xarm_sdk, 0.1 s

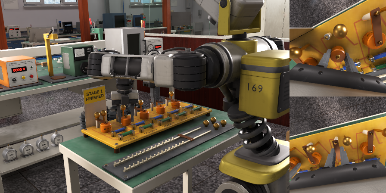R 551 -130 84, 0 0 -100, 1 -100 0, 15. L 515 79 50, 0 0 -100, -60 -80 0, 42. Base. Camera -460 820 483, 73 -63 -27, -66 -75 -3
right.set_servo_cartesian([551.5, -129.8, 84.2, -180.0, 0.2, 0.5])
right.set_gripper_position(118)
left.set_servo_cartesian([514.6, 79.3, 50.3, 180.0, 0.0, -36.9])
left.set_gripper_position(328)
base.move(0.0, 0.0, 0.0)

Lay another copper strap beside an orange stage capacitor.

right.set_servo_cartesian([551.5, -129.8, 76.2, -180.0, 0.2, 0.5])
right.set_gripper_position(0)
left.set_servo_cartesian([514.4, 79.3, 50.3, 179.9, 0.0, -38.1])
left.set_gripper_position(260)
base.move(0.1, 0.0, 0.0)
